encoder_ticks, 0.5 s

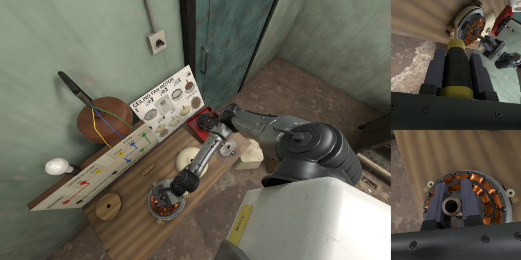R joints 34 33 -91 116 -2 -36 -135, 322 29 963, 38 72 -58, 88 -47 0, 17. L joints 23 82 -53 106 -55 49 11, 374 382 1064, 9 -70 -71, 24 -67 70, 29. Torso joints 546. Base. Camera 192 -52 1674, 23 -37 -90, -85 -53 0
2430,2427,1008,3365,2020,1635,514,17,2306,2980,1441,3258,1421,2604,2170,29,546,0,0,2048

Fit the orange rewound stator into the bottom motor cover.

2435,2424,1001,3349,2029,1639,512,0,2307,2979,1442,3257,1421,2605,2169,0,547,0,0,2048
